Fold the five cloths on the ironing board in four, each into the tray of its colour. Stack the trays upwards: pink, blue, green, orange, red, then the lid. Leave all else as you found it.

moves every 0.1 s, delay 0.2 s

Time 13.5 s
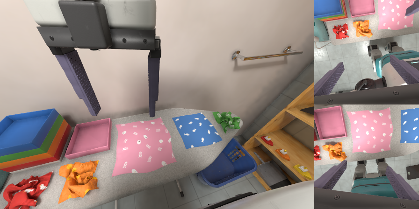C542 R487550293495600495599504490109e565489296 L441527249500600500596500527128e398485192 E485542

R514519514498517501494
R514520515498517501500
R514520516497517502494
R514520516497518502500
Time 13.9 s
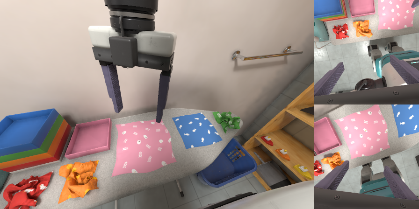C542 R493559299492599492594505465097e574491297 L441527249500600500596500527128e399485192 E485542

R514520516497518502494
R514520516497518501500
R514520516497518501494e516506500
R513520516498517501500
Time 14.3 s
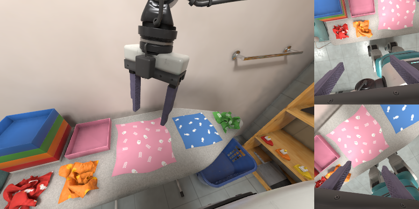C542 R499568306487599490580505441085e582496299 L441527249500600500596500527128e399485192 E485542

R513520516498517502495
R513520515498517502500
R513519515498516501495
R512517514497516501500
